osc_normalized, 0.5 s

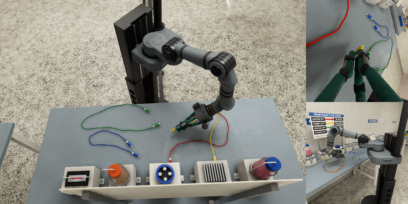R 445 -241 62, -44 -70 -57, -7 -60 80, 10. Base. Camera 668 -635 1122, -37 35 -86, 74 67 -5

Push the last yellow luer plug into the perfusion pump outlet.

[-0.010, -0.285, 0.068, 0.029, 0.229, 0.524, 1.00, 0.000, 0.000, 0.000]
